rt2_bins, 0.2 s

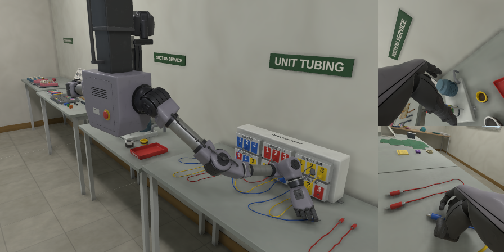R 387 -776 17, 30 -28 -91, -81 -59 -8, 8, tips 16 30 109, 22 63 110, 5 43 75, -11 40 66, -27 38 59. L 469 483 299, 9 34 -94, -98 -12 -14, 96, tips 15 12 123, 26 -105 124, 5 -106 125, -16 -106 122, -40 -102 103. Base. Camera -694 -1105 730, 69 66 -31, 69 -72 1

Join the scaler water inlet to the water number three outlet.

0 129 128 120 128 130 128 233 128 128 128 128 128 128 128 128 128 128 128 128 128 128 128 128 128 128 128 128 128 0 128 128 128 128 128 128 128 128 128 128 128 128 128 128 128 128 128 128
